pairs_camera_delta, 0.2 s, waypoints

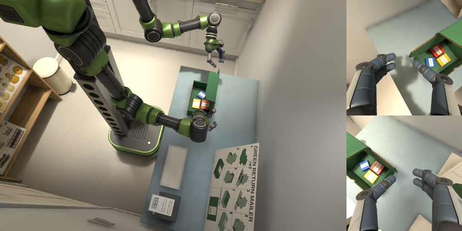R 191 22 1113, 52 6 85, 46 81 -35, 36, tips 0 -27 146, 12 26 147, -12 26 146. L 265 -316 1265, 41 74 53, -75 61 -27, 36, tips 0 27 145, 12 -26 147, -12 -26 146. Base. Camera 2105, 1 -41 -91

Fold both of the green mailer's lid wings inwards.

R: position x=+9 y=-5 z=+10 grip=-1 thumb thumb_x=+0 thumb_y=+0 thumb_z=+0 index index_x=+0 index_y=+0 index_z=+0 middle middle_x=+0 middle_y=+0 middle_z=+0 | L: position x=+10 y=+12 z=+3 rotation rx=+0.1 ry=+0.5 rz=+2.0 thumb thumb_x=+0 thumb_y=-1 thumb_z=+0 index index_x=+0 index_y=+0 index_z=+0 middle middle_x=+0 middle_y=+0 middle_z=+0 | base forward=+0 left=+0 turn_left=+0.0
